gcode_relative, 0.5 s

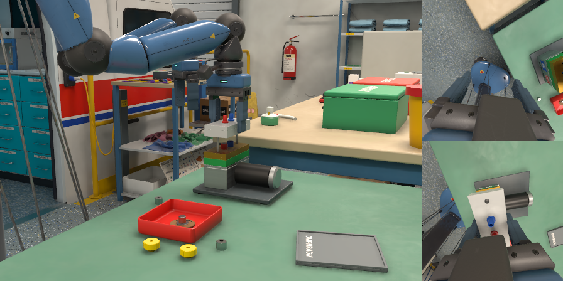R 509 -51 153, 0 0 -100, 85 -52 0, 58. L 415 170 178, 3 0 -100, 31 -95 1, 94. Base. Camera 386 -1166 347, 7 98 -20, 100 -7 0

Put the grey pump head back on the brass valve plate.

T1 G91 G1 X-0.1 Y-0.3 Z-19.2 A0.0 B0.0 C0.0 S46.7
